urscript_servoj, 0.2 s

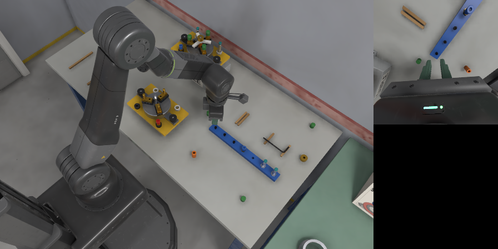R joints 7 38 94 0 48 43, 515 -124 86, 1 -1 -100, -77 -64 0, 22. Torso joints 487. Base. Camera 34 -464 1068, 35 35 -87, 69 -72 -1
servoj([0.1241, 0.6652, 1.6327, -0.0084, 0.8293, 0.7545])
rq_move(203)
set_torso([0.487])
set_base([0.000, 0.000, 0.0000])

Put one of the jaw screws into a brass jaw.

servoj([0.1460, 0.6998, 1.6203, 0.0014, 0.8114, 0.7185])
set_base([0.000, 0.000, 0.0001])
